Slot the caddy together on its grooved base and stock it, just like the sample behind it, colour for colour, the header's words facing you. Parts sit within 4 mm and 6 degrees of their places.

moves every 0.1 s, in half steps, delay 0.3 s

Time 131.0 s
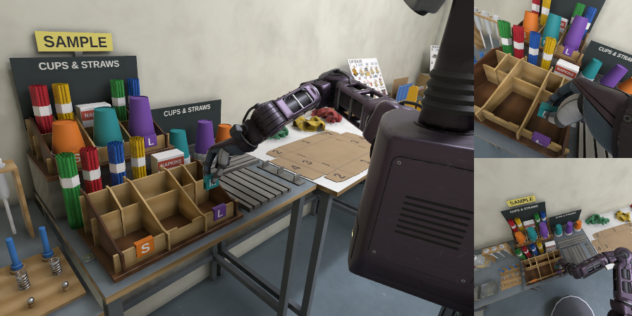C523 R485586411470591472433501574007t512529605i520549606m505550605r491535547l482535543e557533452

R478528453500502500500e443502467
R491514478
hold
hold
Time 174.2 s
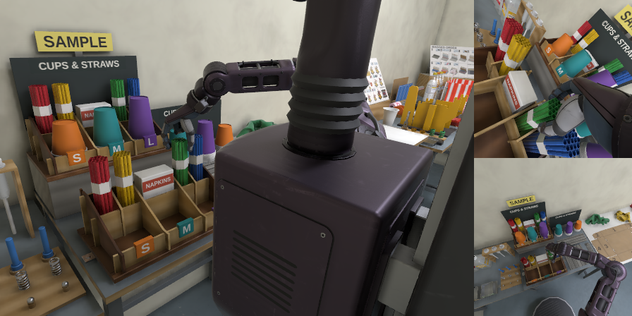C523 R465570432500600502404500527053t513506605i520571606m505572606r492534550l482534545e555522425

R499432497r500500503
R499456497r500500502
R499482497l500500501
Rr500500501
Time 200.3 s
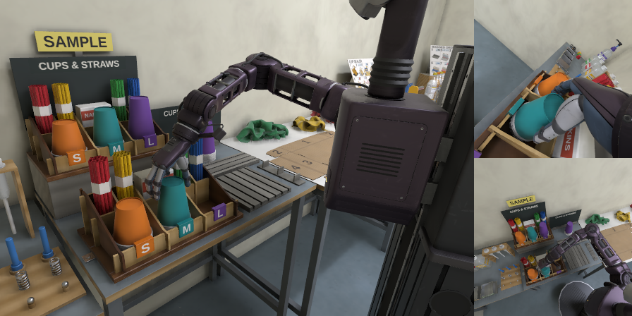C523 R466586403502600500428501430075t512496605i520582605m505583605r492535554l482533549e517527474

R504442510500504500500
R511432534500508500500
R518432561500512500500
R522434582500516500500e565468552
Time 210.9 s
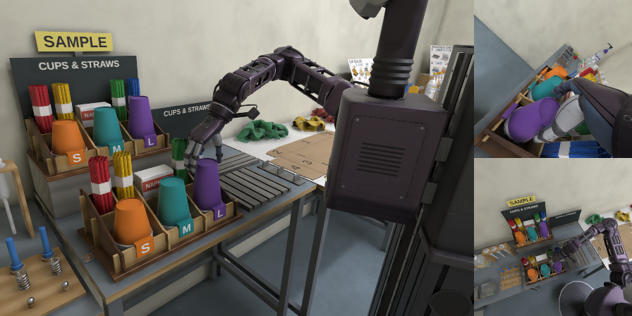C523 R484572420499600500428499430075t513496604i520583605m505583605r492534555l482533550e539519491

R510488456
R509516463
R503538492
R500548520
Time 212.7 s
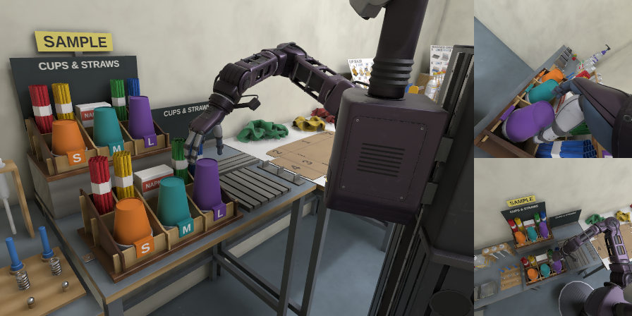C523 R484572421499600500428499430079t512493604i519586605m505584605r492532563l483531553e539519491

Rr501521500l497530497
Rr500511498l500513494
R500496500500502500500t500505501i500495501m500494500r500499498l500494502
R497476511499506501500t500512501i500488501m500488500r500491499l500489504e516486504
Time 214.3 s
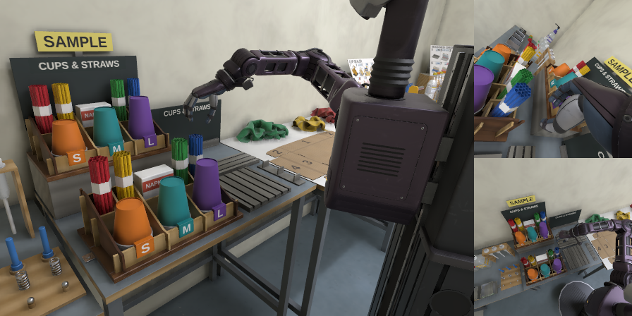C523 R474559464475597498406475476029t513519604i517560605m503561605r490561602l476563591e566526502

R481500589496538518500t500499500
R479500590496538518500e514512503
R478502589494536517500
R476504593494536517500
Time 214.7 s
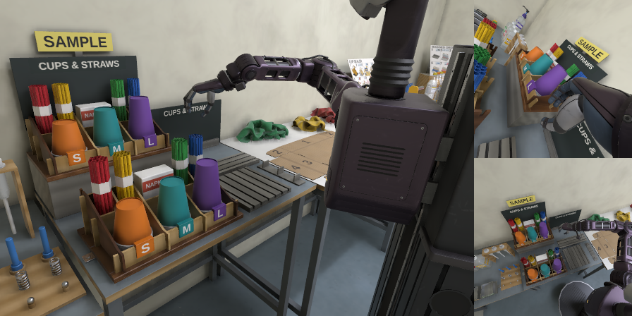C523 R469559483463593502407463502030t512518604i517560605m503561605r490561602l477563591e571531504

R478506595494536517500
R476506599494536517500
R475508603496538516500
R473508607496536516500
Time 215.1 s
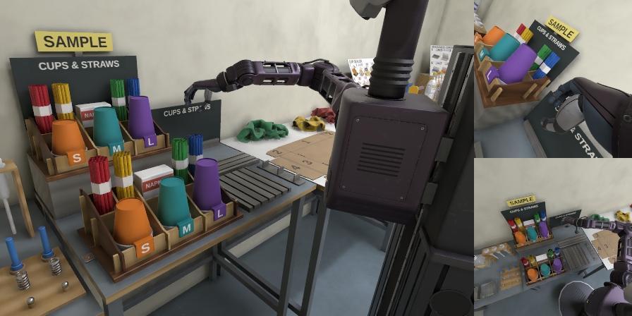C523 R465560500455589507414454524030t512518604i517560605m503561606r490561602l477563591e571533504

R472508609496532516500
R475508595496526513500e462506495
R481508575498520510500
R488502539500512506500
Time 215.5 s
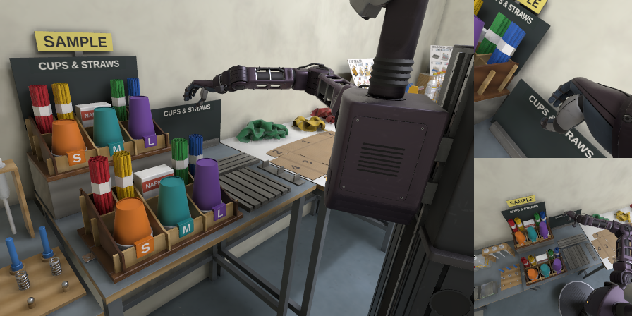C523 R460562522448584516429447546030t512518604i517560605m503561606r490561602l477563591e566537504

hold
R501496499
hold
hold
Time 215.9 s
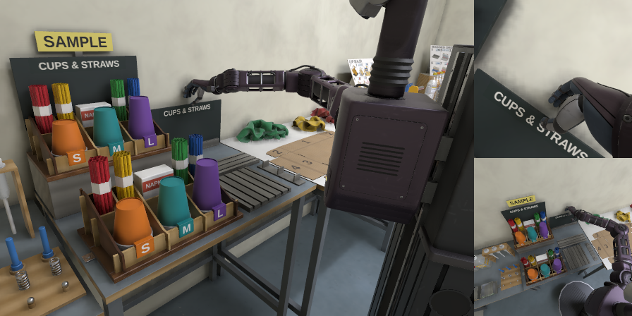C523 R456563536446581521438444555030t512518604i517560605m503561606r490561602l477563591e562537503

R500498497
hold
R499498496
hold
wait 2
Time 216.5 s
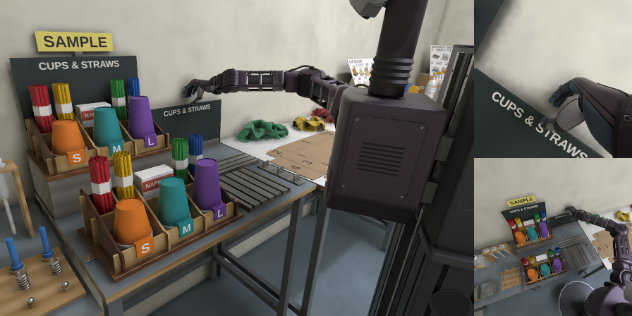C523 R457563536446581521438444555030t512518604i517560605m503561606r490561602l477563591e562537503

R501516499
R501534499
R501546499
R501542499
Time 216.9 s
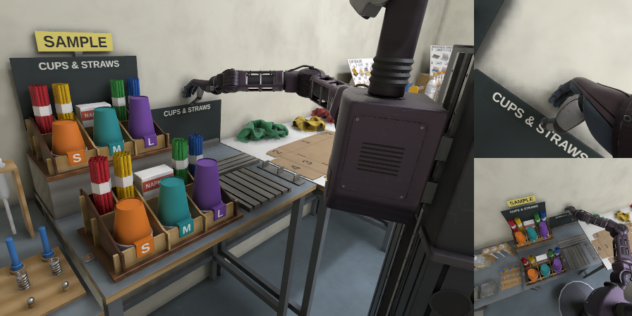C523 R456564536445581521438444555030t512518604i517560605m503561606r490561602l477563591e562538503

R500524497
R500508497
hold
hold
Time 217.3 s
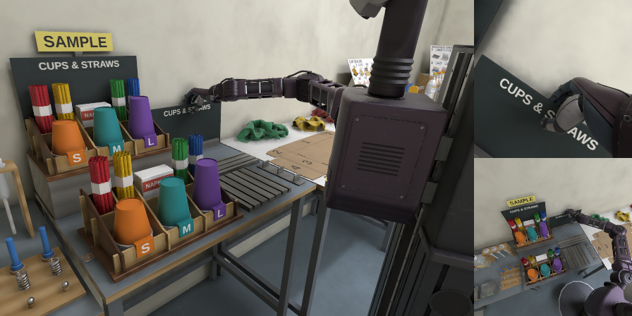C523 R456572536446581521438444555030t512518604i517560605m503561606r490561602l477563591e561542503

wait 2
R503496494500498497500t500504500i500496500m500494499r500495500l500494500
R504496493497498494500
R506496494494496491500i500496500m500495500r500494500l500495500
R504496496492494489500t500503500i500496500m500496500r500494500l500495500
R503496497489494486500t500503500i500496500m500496500r500494500l500495500
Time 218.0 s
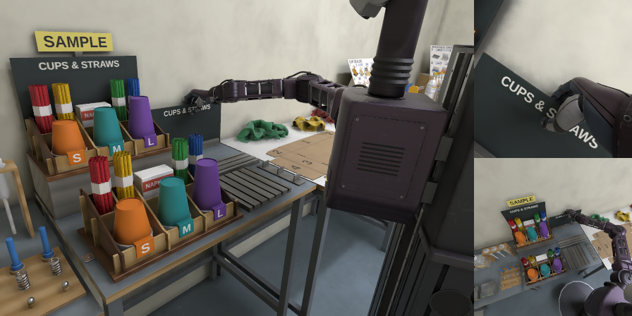C523 R457572536446582520437445554025t513520604i517558605m503558605r490559602l477559592e561541503

R501496496487492481500t500503500i500496500m500495500r500494500l500495500
R500498497485490479500t500503500i500496500m500496500r500494500l500495500e475466491
R499496499483490477500t500503500i500496500m500495500r500494500l500495500
R499494501483490477500t500504500i500495500m500495500r500494500l500495500
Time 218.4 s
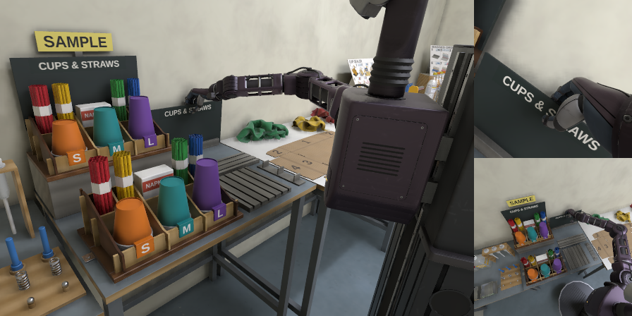C523 R457572535453587513430455556017t513524604i517554605m503552605r490551602l477553592e560536503

R499496499486490480500t500504500i500495500m500495500l501495500
R499498496490494487500t500504500i500495500m500495500
Rt500504500i500499500
Rt500504500i500500499m500500499l500499500
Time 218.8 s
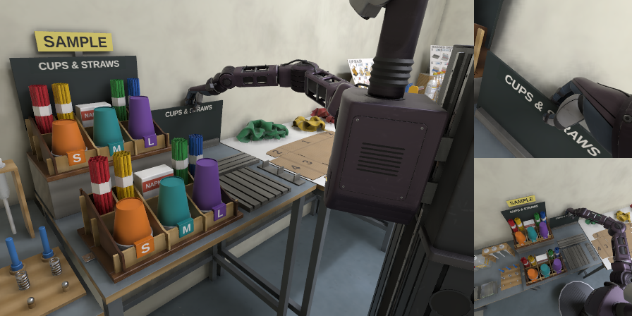C523 R457572535468595498420474554006t513528604i518548606m503545605r490543603l477546592e553532501

Rm500500499
Rt501510496i500491497m501495498r500496500l500496500
Rt502521490i499484494m501491496
Rt504528484i498479491m501488494r501494497
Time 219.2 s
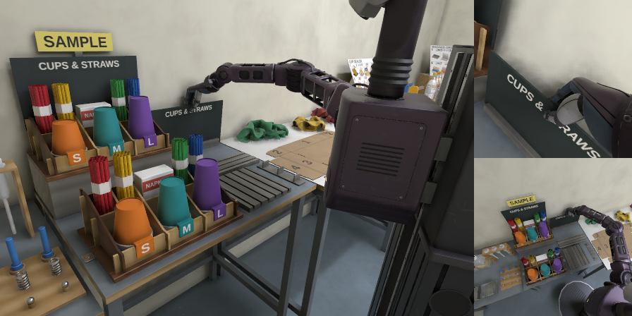C523 R457572535471595496419477554003t513531605i518549606m503545606r490543603l477544592e552532500

R501490496r501493497
R503478494t502524487i498483492m500490495r501494497
R503466494t502527485i498482491
R506462494
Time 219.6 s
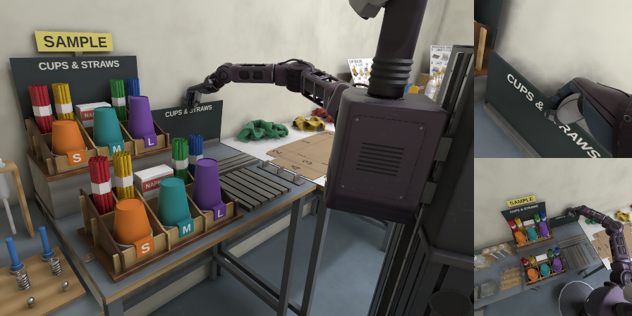C523 R457572535471596496419477554000t514534604i519546606m505544605r489540603l477540592e552532500

R507450493t501526487i497485493m499492496e506476497
R510426490t502527486i499484493m499491495e510466496
R517404480t502528484i498483492e517460497
R527394471t500529484e527460499
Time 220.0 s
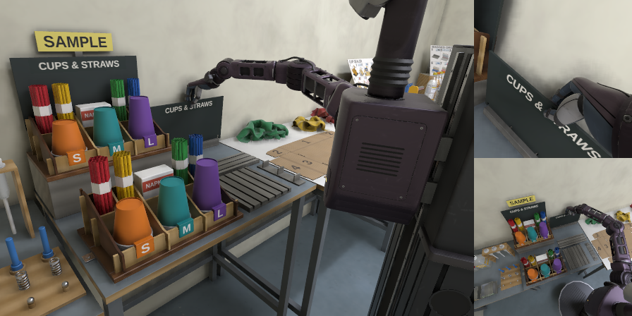C523 R458566534471595496419477554000t514533604i517545605m505543605r489539602l477540592e553529500

R537396461499500499500e535460499
R544402451e544464499
R549410438t500527485i501480490m500493496r500499500e548468500
R549422427499500499500e547474499
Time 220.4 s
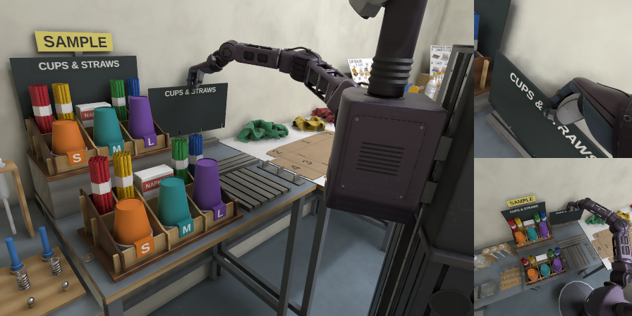C523 R461547531470595496419477554000t515534603i516546606m504541605r490536601l477540592e558521499

R543432416e540476498
R538440404497498497500t499527485r500499499e531476495
R525452397e517472492
R510462390
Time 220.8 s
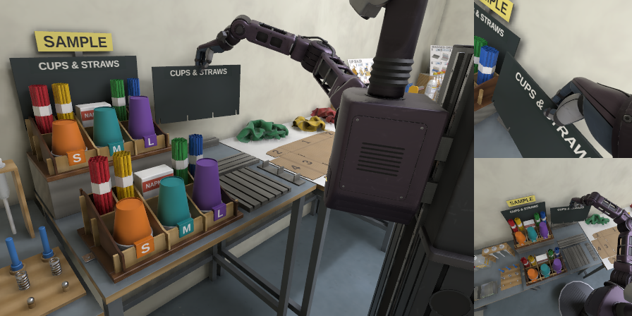C523 R472529516471596495419478554000t515534603i517546606m502541605r490537602l477540592e567515499

R497472385499500499500
R483480385497500497500t498527485
R473488384e462458470
R466494388e455456463
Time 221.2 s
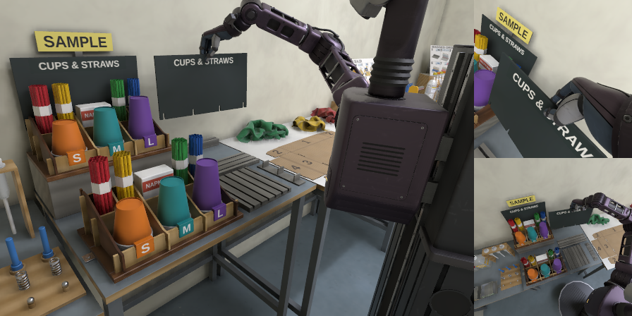C523 R475521497472596494418479554000t515534603i517547606m502541605r489537601l477540592e568509497

R460500391499500499500t497527485r501498499e449460460
R456504392e440464456
R453512395499500499500e437470453
R452516396e434474447
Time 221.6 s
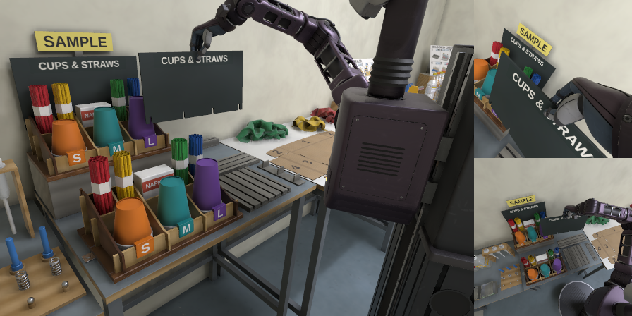C523 R468519472473596493418481554000t515534603i517547606m502541605r489537601l477540592e558500489

R450522398e434480444
R450528400497500500500t496526486e431486441
R450534403e433494440
R451542405e433500437
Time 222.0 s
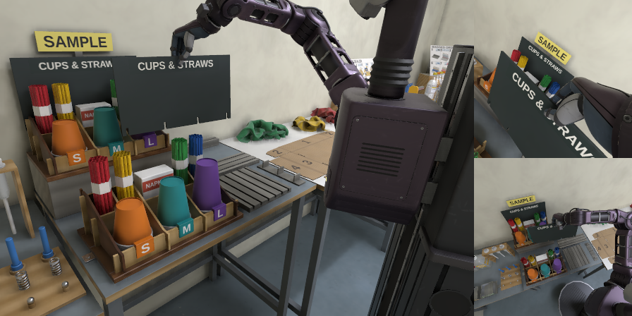C523 R459522453474596493418482555000t515534603i517547606m502541605r489537602l477540592e545494479

R456544415e440506441
R464542429500498500500
R478534455
R493524479500500500500
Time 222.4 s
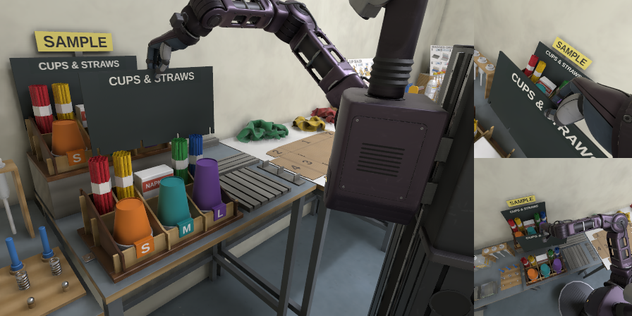C523 R447532432475596492418483555000t514533603i517546606m502542605r489538602l477540592e531494466

R500518494
R501514499t495527485
R501514499
R503510497
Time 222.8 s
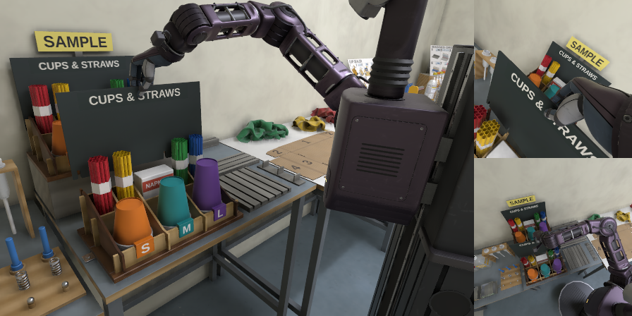C523 R444537426475596492418483555000t514533603i517546606m502542605r489538602l477540592e526496462

R503508497
R503504497
R501502499
hold
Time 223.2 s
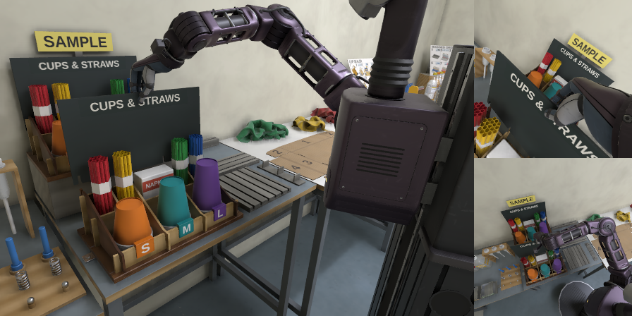C523 R444540426475596492418483555000t513533603i517546606m502542605r489538602l477540592e525497463

hold
R503498497
hold
hold
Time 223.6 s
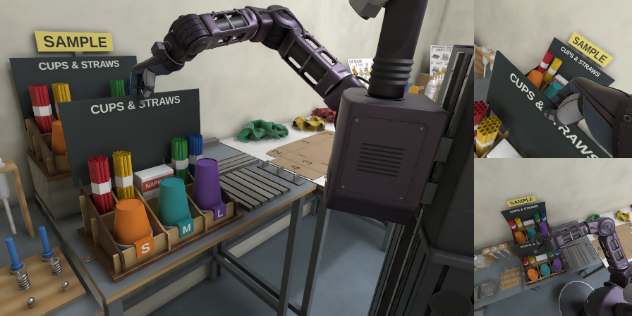C523 R444541427475596492418483555000t513533603i517546606m502542605r489538602l477540592e525497463

R501498499501496501500
R501498499501492501500
R500498500500490503500t494527485m503491495
R500498500500490503500
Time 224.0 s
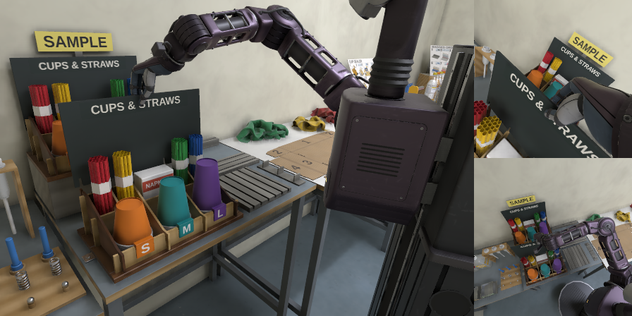C523 R444541427475596492418483555000t513533603i517546606m502542605r489538602l477540592e525498463

Rm501492496
Ri499482491m497494497
Rr502494497
Rt496528485m499492496
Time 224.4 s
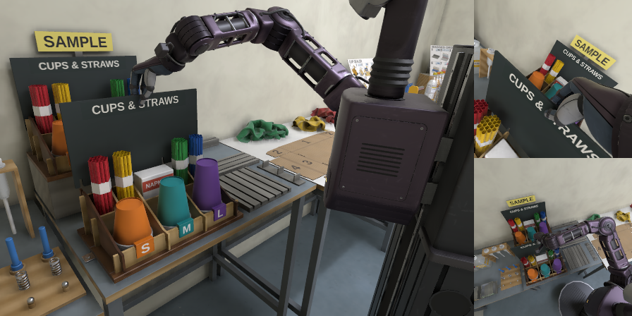C523 R444542427474596490415482549000t513532604i517545605m507543605r489539602l477540592e526498465

hold
Ri498483492m501491495l500499500
R503498497
hold
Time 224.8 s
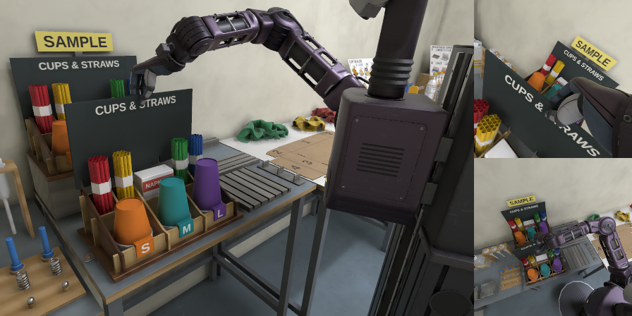C523 R443542427474596490415482549000t511532604i518545605m503543606r489540603l477540592e526499465

R503498497
R503498497
hold
Rt498528485
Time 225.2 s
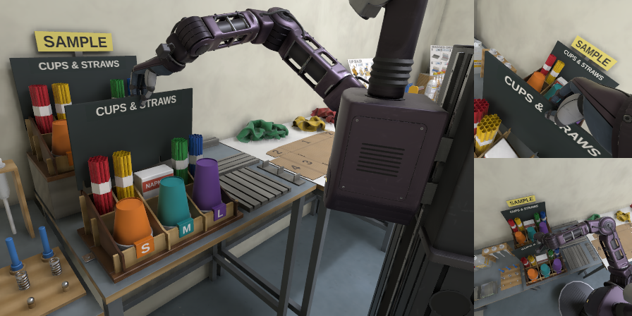C523 R444542427474596490415482549000t511532604i518545605m502543605r489540603l476540592e526499465

hold
R503498497500502500500
R504498496500508500500
R504502493500514500500
R506504492500516500500e493490479
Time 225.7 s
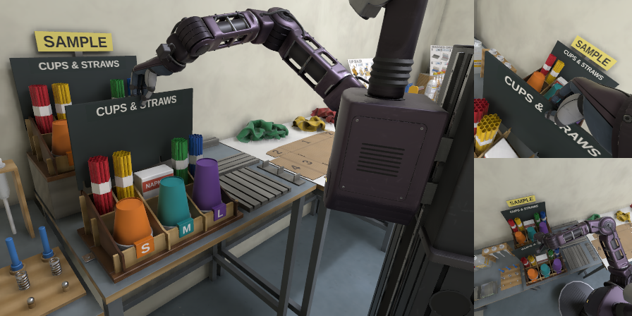C523 R444542427474596490415482550000t511532604i518545605m502543605r489540603l476540592e526498465

R504510493500514500500e495492483
R503516494
R501518496t499528485r502493496l501499499
R503514497
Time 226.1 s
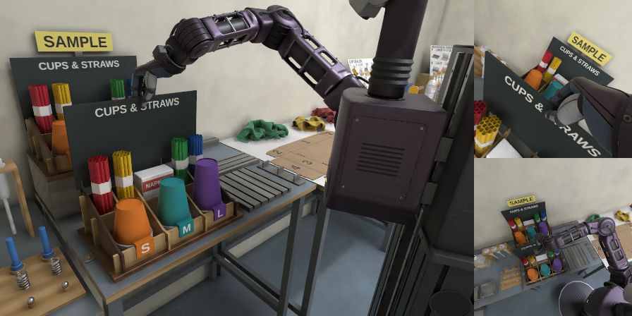C523 R444543426473596493420482557000t511532604i518545605m502542605r489540603l476540592e525497462

R504510496
R504508496
R503504494t499528485m502492496r501494497
hold
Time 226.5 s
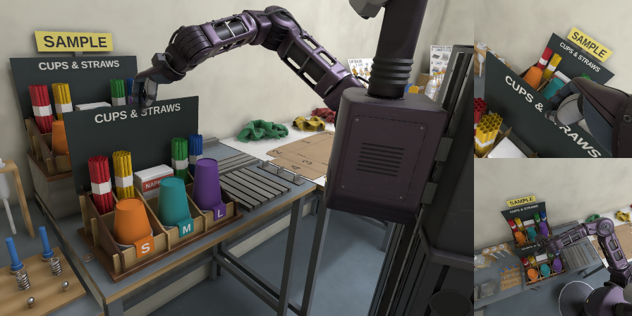C523 R445547426473596493421482558000t512532604i518545605m502542605r490540602l477539591e524498462

R503498497
Rt500528485m499493496
hold
hold
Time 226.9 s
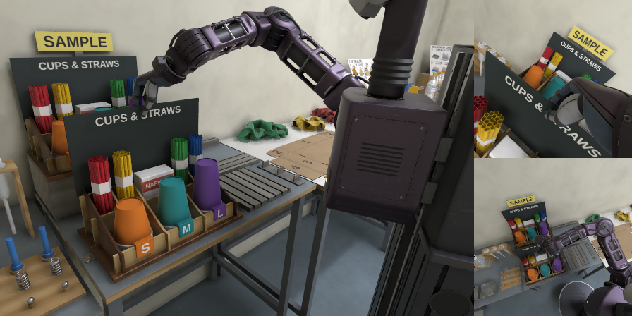C523 R445547426473596493421482558000t512532604i519545605m505543606r489540603l477539591e524499462

R501500496
R501502496500498500500t500529485m502492496
R503504497
R501504499
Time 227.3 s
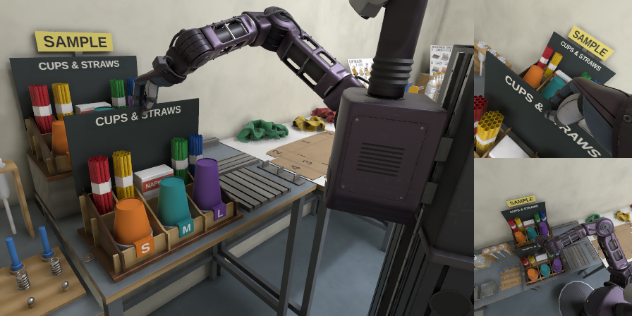C523 R445548426473596493421482558000t512532604i519545605m502542605r489540603l477539591e524499462

R501506499
R500508497
R501508499499500499500
R501508499
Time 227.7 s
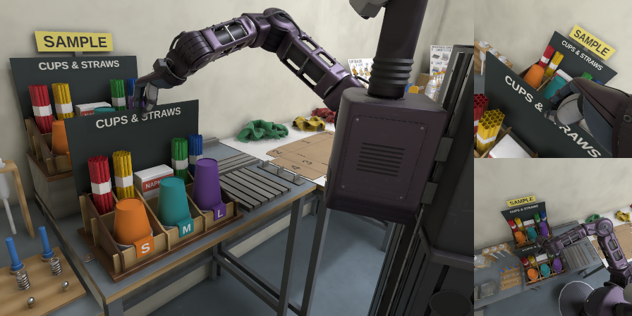C523 R445549426473596493420482557000t512532604i519545605m504543606r489540603l477539591e524499463

R500508500
R499508499
R499508499499500499500
R501506499
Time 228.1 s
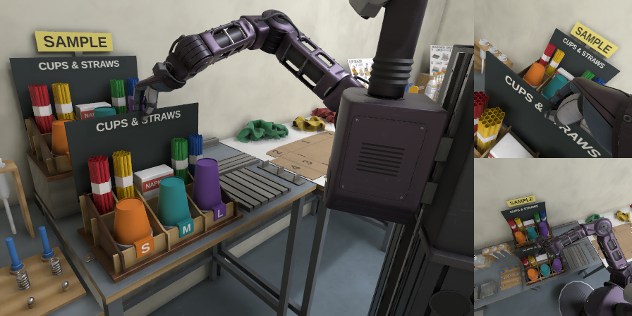C523 R444552426474596492420483558000t512532604i519545605m504543606r489540603l477539591e523500463

R500506500499500499500
R500506500t501529485m500493496r502493496
R501504499
hold
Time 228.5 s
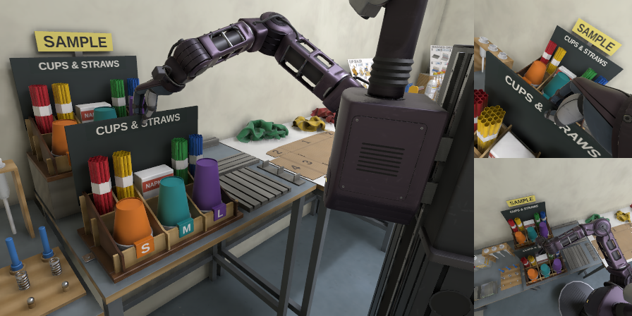C523 R444553427475596491420484558000t512532604i519545605m504543606r489540603l477539591e522502464

Rm499493496r500495497
hold
hold
R500500497t500516494i498491496m501496498r501497498
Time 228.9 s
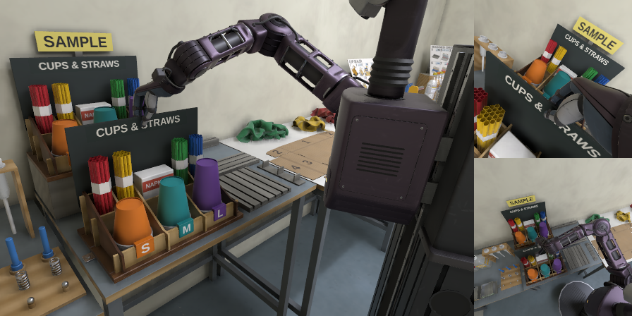C523 R444554427475596491420485558000t513532604i519545605m504542605r490540602l477539591e522502464

Rt501500500i500499500m501500500r501500500
Rt500498500i501502500m501502500r500502500l499502500
Rt500496500i501504500m501504500r500504500l500504500
Rt499491500i500510500m501511500r500514500l499513501
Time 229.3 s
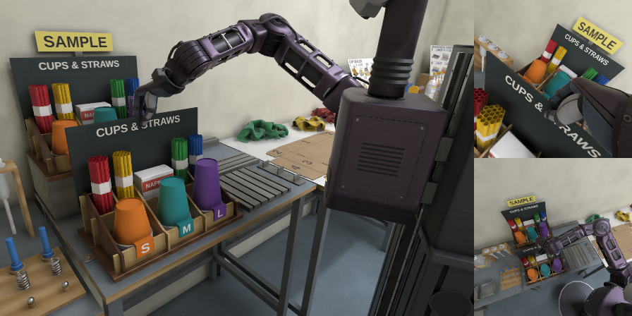C523 R444554427475596491420485558002t513530605i518546606m504543606r490540602l477539591e522502464

R503494497t499478499i500521499m500519500r500522501l499526501
R503474497t500475500i499525500m499527500r500531500l500529501
R503454497t500482500i499520500l501523499e514478494
R509440489i499510500m499513499l501513498e517470489
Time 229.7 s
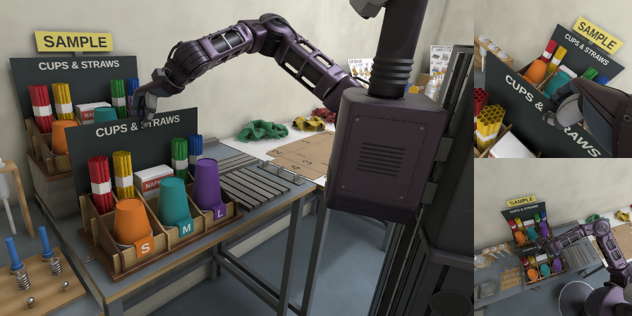C523 R444554427475596491420485558023t513520605i519557606m505554606r490554603l476553592e522502464

R519438479e519468487
R536442465e526460483
R551452455e534448475
R568464450e546438469
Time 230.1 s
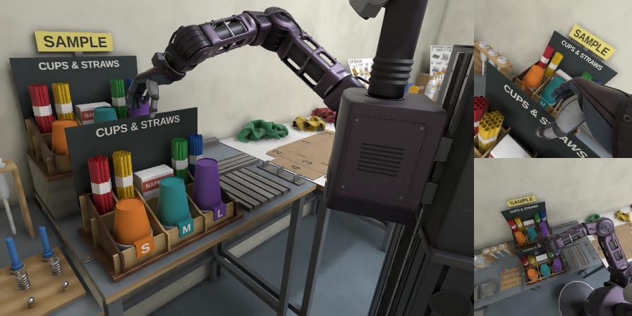C523 R446542424475596491420485558061t513502605i518576606m504576605r490577602l477576591e525497462

R577476450e550440468
R570484460e543456478
R553488471e530474488
R528492483
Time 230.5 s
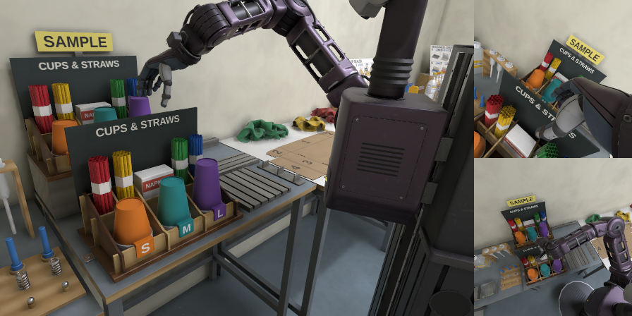C523 R460535415474596491420484558062t513502605i518576606m504576605r490577602l477576591e533486456

R509496492
hold
hold
R501500499
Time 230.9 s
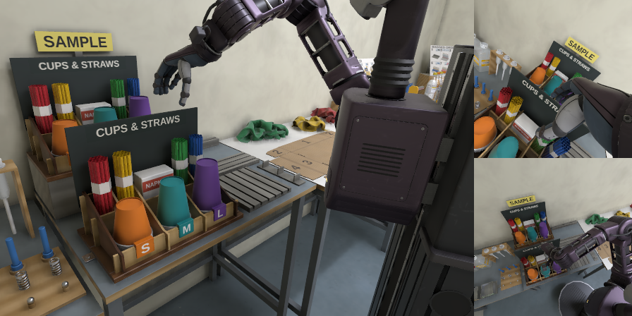C523 R465534412475596491420485558062t513502605i518576606m504576605r490577602l477576591e537482454

hold
hold
hold
hold
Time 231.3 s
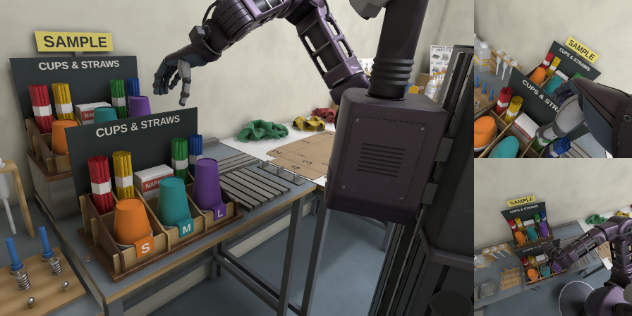C523 R465534412475596491420485558062t513502605i518576606m504576605r490577602l477576591e537482455

hold
hold
hold
hold
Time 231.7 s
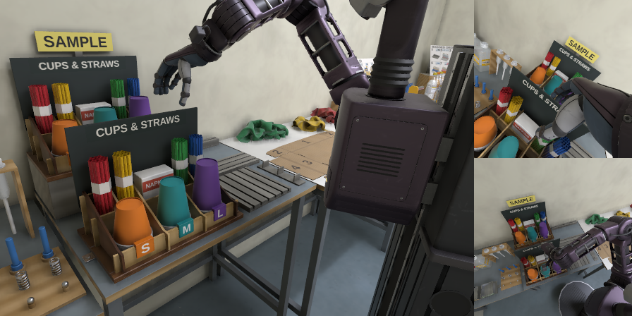C523 R465534412475596491420485558062t513502605i518576606m504576605r490577602l477576591e537482455

hold
hold
hold
hold
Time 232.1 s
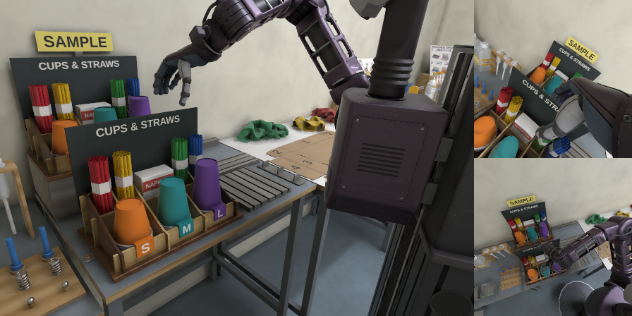C523 R465534412475596491420485558062t513502605i518576606m504576605r490577602l477576591e537482455

done
